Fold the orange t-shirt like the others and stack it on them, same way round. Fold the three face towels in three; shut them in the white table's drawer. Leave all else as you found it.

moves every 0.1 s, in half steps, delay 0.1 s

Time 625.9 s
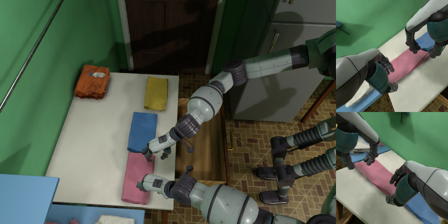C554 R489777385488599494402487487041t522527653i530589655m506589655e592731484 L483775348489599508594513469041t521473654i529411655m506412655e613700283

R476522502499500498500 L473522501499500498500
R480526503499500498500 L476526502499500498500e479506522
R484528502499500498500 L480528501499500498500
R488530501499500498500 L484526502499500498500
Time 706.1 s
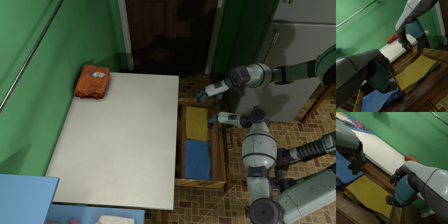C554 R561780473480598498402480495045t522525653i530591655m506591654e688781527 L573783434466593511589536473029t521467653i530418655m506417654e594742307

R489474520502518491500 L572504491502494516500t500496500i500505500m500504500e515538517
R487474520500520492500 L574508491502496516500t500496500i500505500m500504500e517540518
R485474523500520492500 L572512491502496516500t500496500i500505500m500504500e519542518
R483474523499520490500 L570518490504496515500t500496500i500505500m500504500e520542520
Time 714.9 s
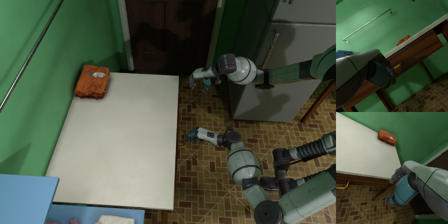C554 R550766488500600500414500551045t522525653i530591655m506591654e655778516 L537815435437576515574565482002t521454653i530431655m506431654e606761310

L487504499
L485504500
L485504500
L487504497
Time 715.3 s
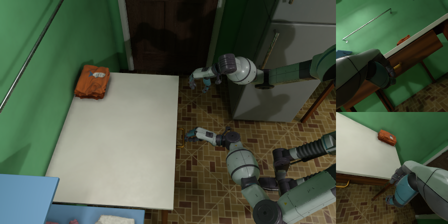C554 R550766488500600500414500551045t522525653i530591655m506591654e655778517 L535815435437576515574565482003t521454653i530431655m506430654e605760311

L487504497m500496502
L487504497
L487504499
L487504499m500497502
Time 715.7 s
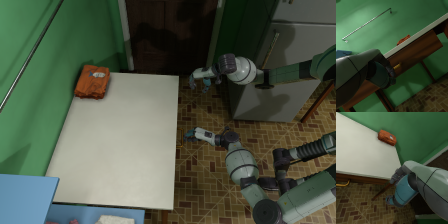C554 R550766488500600500414500551045t522525653i530591655m506591654e655778517 L534815435437576515574565482003t521454653i530431655m506430655e604760311

L487504499501500496500
L487504499
L487504499499500498500
L487506499
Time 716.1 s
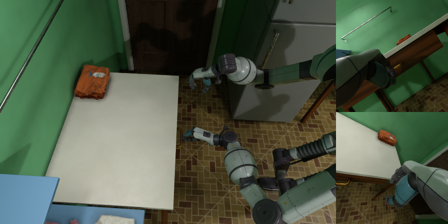C554 R550766488500600500414500551045t522525653i530591655m506591654e655778517 L532815435438577515575564482002t521454653i530431655m506431655e604759312

L487506499
L485506500m499495502
L485508498
L500502500500500500500m499492503
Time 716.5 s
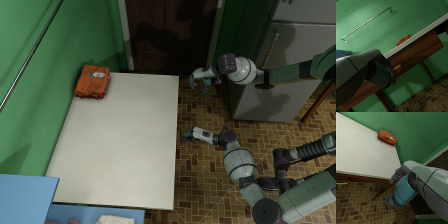C554 R550766488500600500414500551045t522525653i530591655m506591654e655778516 L531814435437576515574565482000t521454653i530431655m506435653e604759312

hold
Lm499492503
Lm500493502
hold
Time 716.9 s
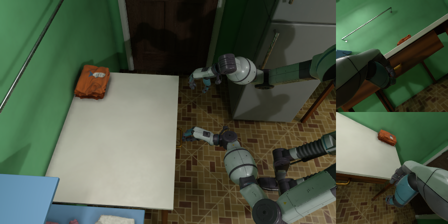C554 R550766488500600500414500551045t522525653i530591655m506591654e655778517 L532814435437576515574565482002t521454653i530431655m505432654e604760312

Lm500493503
L498502499m500493503
L504502499
L514500496499500498500m499493503
L526498495e503498489
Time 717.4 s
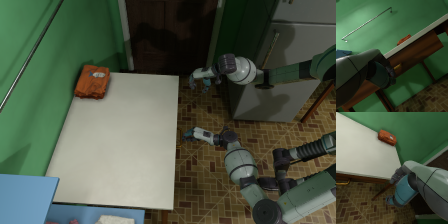C554 R550766488500600500414500551045t522525653i530591655m506591654e655778517 L533814435437576515574564483005t521454653i530431655m506426656e605760311

L533496493499500496500m500501499
L538496494m501505498
L536496495m501506498
L526498495499500498500
